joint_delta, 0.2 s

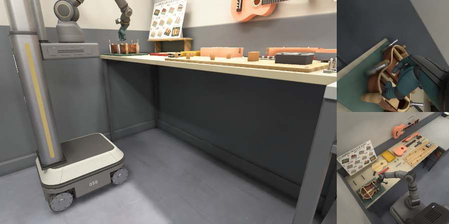R joints 31 35 50 106 10 38 -86, 457 172 902, 8 -5 -100, 3 100 -4, 15, tips 15 19 90, 15 56 92, 6 37 62. Torso joints 527. Base. Camera -248 -1255 877, 59 74 -32, 78 -62 -1

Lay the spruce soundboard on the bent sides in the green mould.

R579451523499535574454496t500504500i500500500m500500500 B500500500
